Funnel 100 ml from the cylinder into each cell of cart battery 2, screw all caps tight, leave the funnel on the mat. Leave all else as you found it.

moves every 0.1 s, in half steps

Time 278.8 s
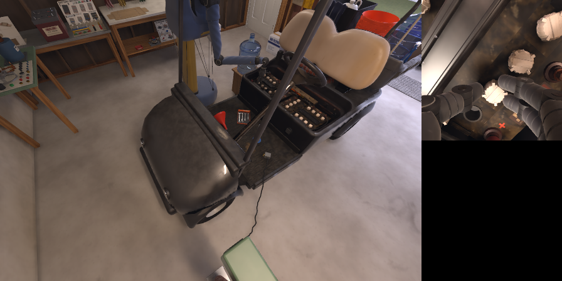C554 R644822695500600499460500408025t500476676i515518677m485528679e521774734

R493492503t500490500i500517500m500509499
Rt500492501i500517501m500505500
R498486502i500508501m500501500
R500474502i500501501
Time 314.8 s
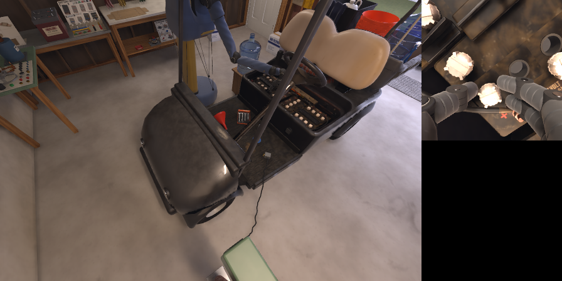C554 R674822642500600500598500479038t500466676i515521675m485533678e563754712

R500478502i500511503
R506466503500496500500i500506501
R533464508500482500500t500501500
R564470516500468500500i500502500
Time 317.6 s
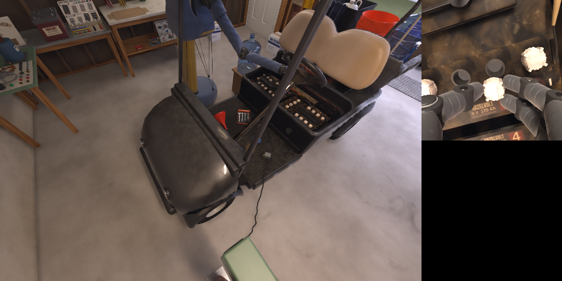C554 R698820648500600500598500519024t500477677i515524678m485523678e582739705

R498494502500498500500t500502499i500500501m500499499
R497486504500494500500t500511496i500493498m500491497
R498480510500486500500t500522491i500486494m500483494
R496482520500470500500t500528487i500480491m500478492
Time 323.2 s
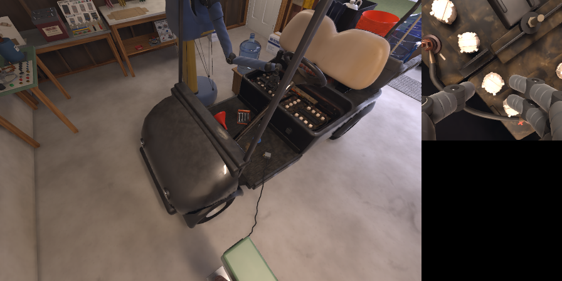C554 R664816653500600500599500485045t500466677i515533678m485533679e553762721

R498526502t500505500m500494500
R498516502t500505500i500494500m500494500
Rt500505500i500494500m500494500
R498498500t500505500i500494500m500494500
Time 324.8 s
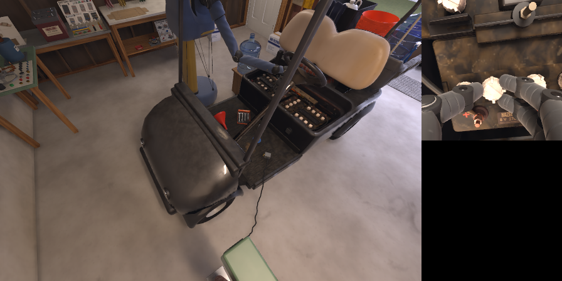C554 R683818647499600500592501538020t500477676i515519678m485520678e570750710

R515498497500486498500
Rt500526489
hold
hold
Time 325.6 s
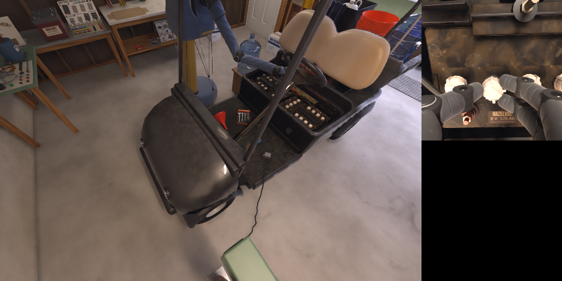C554 R685820647500600500590500544020t500477676i515519678m485520678e571748709

R498510502
R498508502500506500500
R498502502500530500500
R498500502500556500500
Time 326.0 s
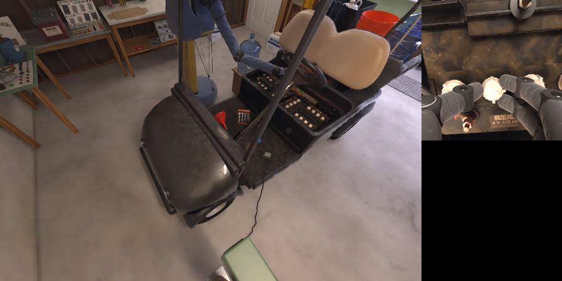C554 R685822647500600500594500535020t500477676i515519678m485520678e571749709

R498500502500570500500
R497500504500572500500
R499500504498572500500
R499500504498572500500
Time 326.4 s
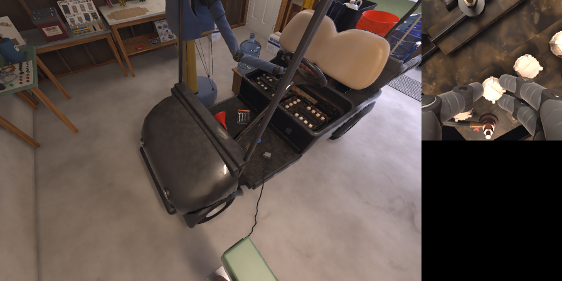C554 R685823647501600500598500482020t500477676i515519678m485520678e571750712

R499498504500570500500
R500498502500570502500
R500498502500572502500
R499498504500572500500
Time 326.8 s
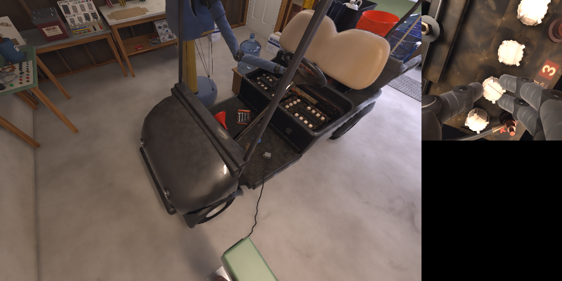C554 R685823647500600500575500433020t500477676i515519678m485520678e573749713

R499498504498572500500
R502498502500572502500
R502498502500572500500
R502498502500568500500
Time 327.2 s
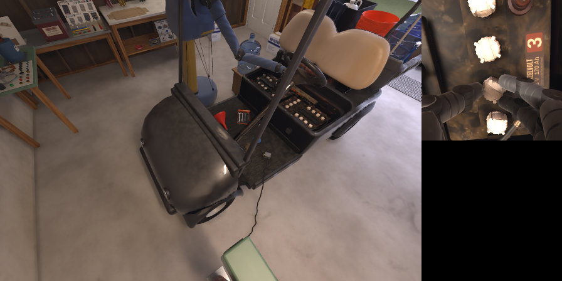C554 R685823647501600500530500404020t500477676i515519678m485520678e575748715

R500498502500544502500
hold
Rt500525489i500484493m500476491
hold
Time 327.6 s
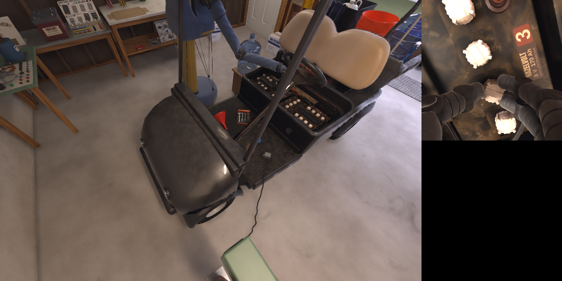C554 R686823647500600500513500401019t500478676i515517677m485522678e577747715

Rt500519492i500487495m500482494
R496496501t500507498i500496499m500494499
R496494501t500499500i500501500m500501500
Rt500498500i500502500m500502500
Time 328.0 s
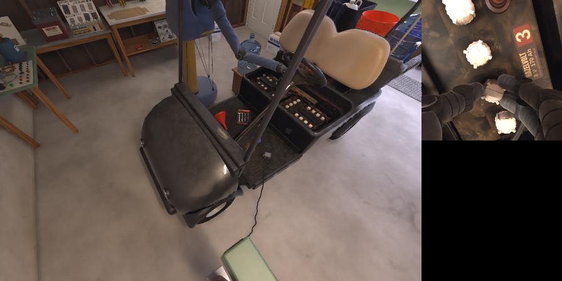C554 R686823648500600500512500401021t500477676i515518678m485523679e577747715

R496492499t500497500i500503500m500502500
R494476499t500496500i500504500m500503500
R494456501t500489500i500516500m500510499
R496438511500496500500t500491500i500516499
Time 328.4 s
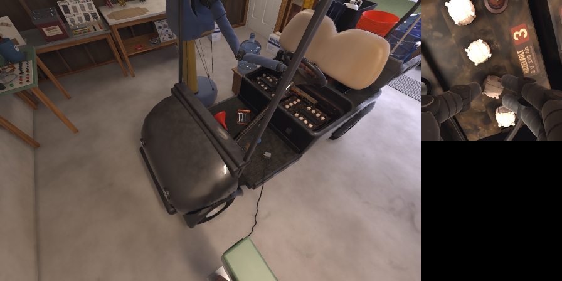C554 R686818648500600500511500401031t500472676i515524678m485528678e576747714

R495434528500488500500i500511500m500506500
R491456559500472500500i500503500
R487480591502458500500
R485492603502454500500
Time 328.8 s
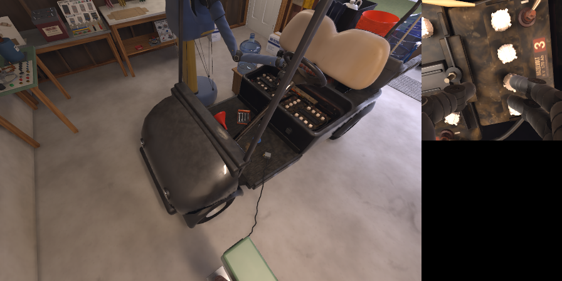C554 R684809660500600499531499405046t500466676i515534678m485534678e568753716

R484492605502452500500
R482496605502450502500
R485498603502450500500
R485500603502452500500
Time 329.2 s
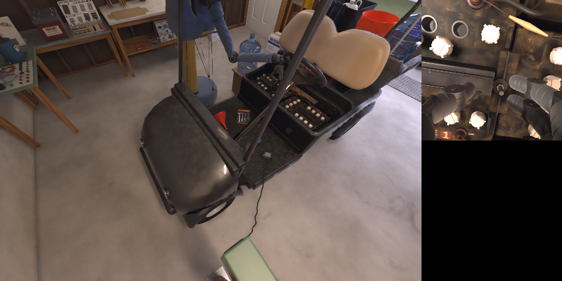C554 R681808683500600499564499423046t500466676i515534678m485534678e559760725

R485502603502452500500
R485504599502454500500
R486508585502460500500
R490520551502476500500
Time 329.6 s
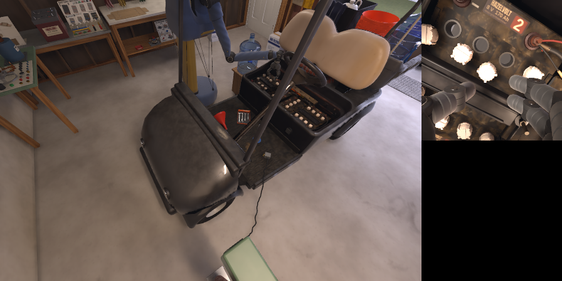C554 R678810704500600499586499449046t500466676i515534678m485534678e553765733

R496526520
R497518504
hold
R498496500
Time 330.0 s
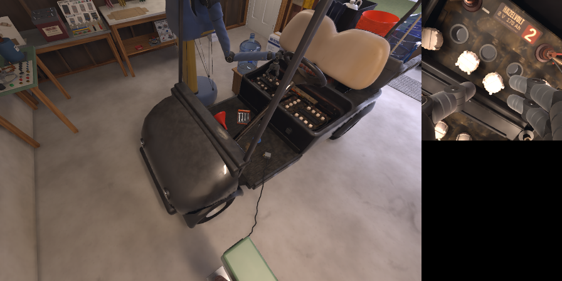C554 R678814707500600500588500452046t500466676i515534678m485534678e552766736

hold
hold
hold
hold
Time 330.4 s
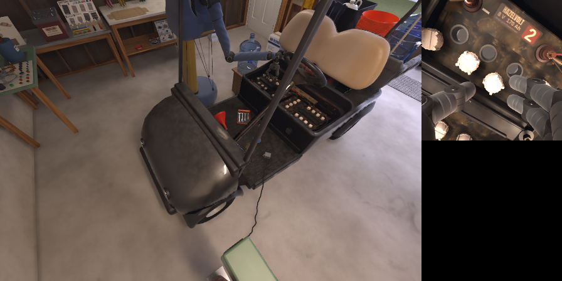C554 R678814707500600500588500452046t500466676i515534678m485534678e552766736

R498496500
hold
hold
R498514500t500504500i500496500m500494499
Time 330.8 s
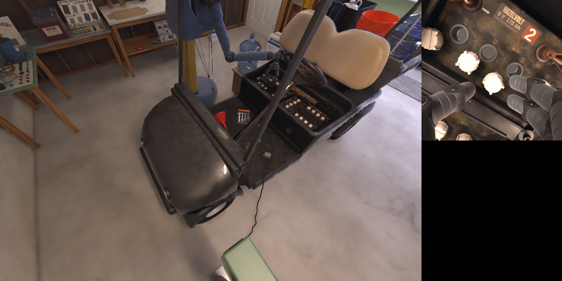C554 R678814707500600500587500452046t500466676i515534678m485534678e552766736

R498528500
R498524502t500504500i500496500
R500514502t500504500i500496500m500496500
Rt500504500i500496500m500496500
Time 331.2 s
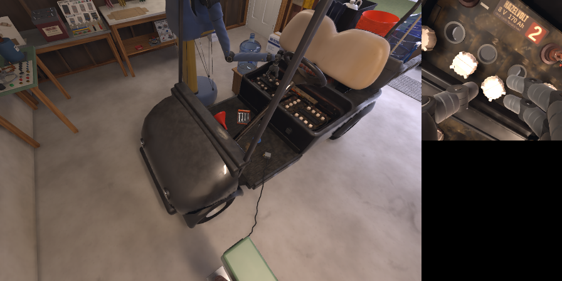C554 R678820707500600500587500452036t500470676i515529678m485528678e552766737

Rt500504500i500496500
R498496500t500504500i500496500m500496500
Rt500504500i500496500m500496500
Rt500504500i500496500
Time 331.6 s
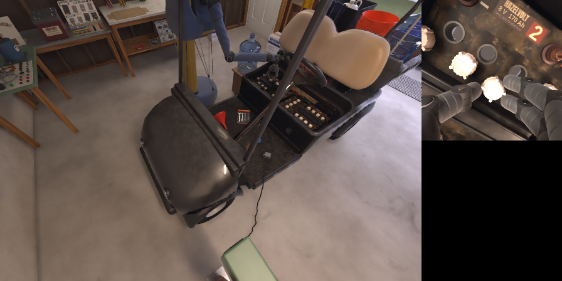C554 R678820707500600500587500452026t500475676i515525678m485524678e552766737

R500496500500498500500t500504500i500496500m500496500
R504488501500492500500t500499500i500501500m500501500
R512480500500486500500t500509497i500493498m500494498
R531482498500470500500t500519492i500486495m500486495
